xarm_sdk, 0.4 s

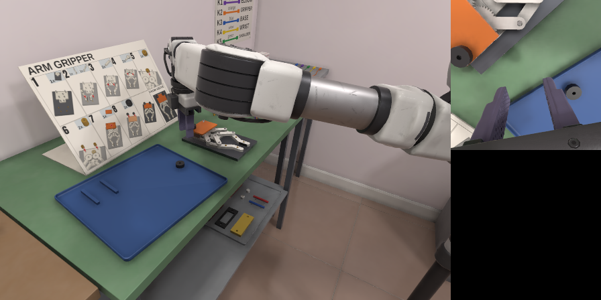R 832 -59 79, 0 0 -100, -89 46 0, 40. Base. Camera 362 499 467, 43 -73 -53, -85 -53 4
arm.set_servo_cartesian([831.9, -59.4, 78.8, -180.0, -0.1, -117.3])
arm.set_gripper_position(311)
base.move(0.0, 0.0, 0.0)

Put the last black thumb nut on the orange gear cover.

arm.set_servo_cartesian([820.5, -35.2, 75.2, -179.9, 0.0, -99.1])
base.move(-0.1, 0.0, 0.0)
